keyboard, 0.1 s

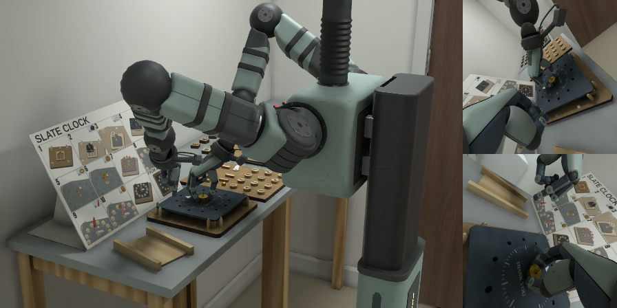R -73 691 1593, 1 100 0, -99 1 -11, 18, tips 12 24 104, 20 55 105, 5 54 105, -9 36 47. L -140 631 1475, -1 100 0, -6 0 -100, 0, tips 18 -37 67, 14 -41 105, 5 -36 62, -8 -34 55. Base. Camera 741, 0 34 94, 100 0 0

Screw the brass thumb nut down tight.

R> a1 e9 x15 index 0 -1 -1
